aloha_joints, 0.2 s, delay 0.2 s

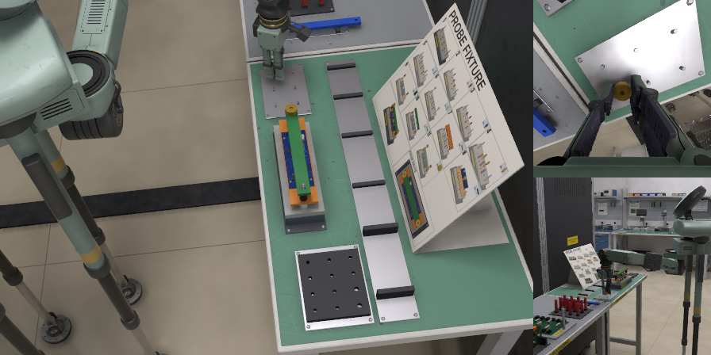R joints -65 105 85 112 74 89 0, 672 57 842, 0 0 -100, -74 -68 0, 23. Torso joints 571. Camera 201 -952 1918, 23 55 -81, 89 -45 -6
[-1.138, 1.835, 1.485, 1.961, 1.297, 1.546, -0.003, 0.19, 0.571]

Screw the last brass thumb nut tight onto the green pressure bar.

[-1.086, 1.929, 1.352, 1.944, 1.159, 1.631, -0.381, 0.00, 0.571]
